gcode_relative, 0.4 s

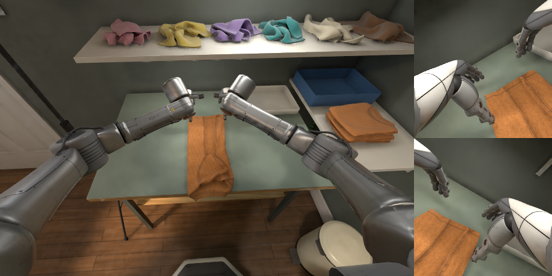R 793 -120 875, 6 14 -99, 100 -1 6, 95, tips 10 -4 134, 25 106 136, 6 109 135, -12 109 131. L 792 29 874, 5 -14 -99, -100 0 -5, 95, tips 10 4 134, 25 -105 136, 6 -109 135, -12 -109 132. Base. Camera 134 -5 1443, 64 -4 -76, -6 -100 0

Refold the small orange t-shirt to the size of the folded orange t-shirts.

T1 G91 G1 X10.1 Y0.1 Z-5.9 A0.3 B3.3 C0.3 S65.1
T1 M100 (thumb) 2.7 13.0 0.2
T1 M100 (index) -0.1 -14.0 0.1
T1 M100 (middle) -0.1 -13.3 0.0
T1 M100 (ring) 0.1 -14.0 0.1
T2 G91 G1 X9.8 Y0.0 Z-5.5 A0.3 B3.3 C-0.5 S64.1
T2 M100 (thumb) 2.8 -13.6 0.2
T2 M100 (index) -0.1 14.4 0.1
T2 M100 (middle) -0.1 13.7 0.0
T2 M100 (ring) 0.1 13.8 0.0
